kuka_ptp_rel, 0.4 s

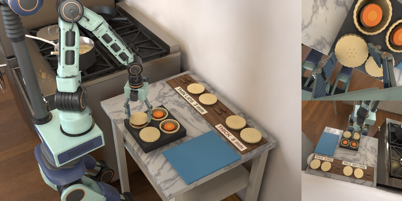R joints -47 11 -60 143 17 33 113, 309 -48 877, 0 0 -100, 65 -76 0, 88. Torso joints 307. Base. Camera -293 -1140 1941, 41 67 -62, 83 -55 -4

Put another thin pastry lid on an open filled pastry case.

PTP_REL {A1 2.36, A2 1.96, A3 2.39, A4 0.46, A5 3.45, A6 -1.44, A7 -2.98}
GRIP(101.5)
